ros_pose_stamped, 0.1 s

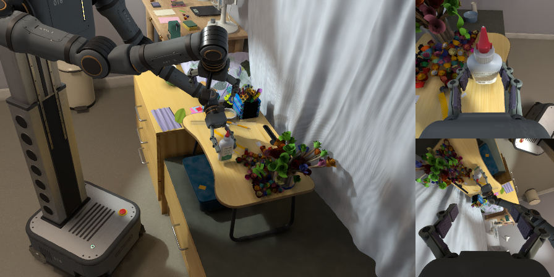R 628 24 462, -16 48 -86, -97 -23 5, 106. L 611 233 80, 66 -56 -49, -64 -77 1, 59. Camera 1003 -860 1049, -31 71 -63, 90 44 6
right_pose: {position: {x: 0.6285, y: 0.0236, z: 0.4619}, orientation: {x: -0.752, y: 0.606, z: 0.218, w: 0.142}}
right_gripper: {position: 0.1060}
left_pose: {position: {x: 0.6113, y: 0.2330, z: 0.0797}, orientation: {x: 0.812, y: -0.294, z: 0.473, w: 0.176}}
left_gripper: {position: 0.0588}

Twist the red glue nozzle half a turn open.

right_pose: {position: {x: 0.6283, y: 0.0237, z: 0.4620}, orientation: {x: -0.752, y: 0.606, z: 0.218, w: 0.142}}
left_pose: {position: {x: 0.6091, y: 0.2331, z: 0.0629}, orientation: {x: 0.815, y: -0.292, z: 0.470, w: 0.174}}
left_gripper: {position: 0.0491}
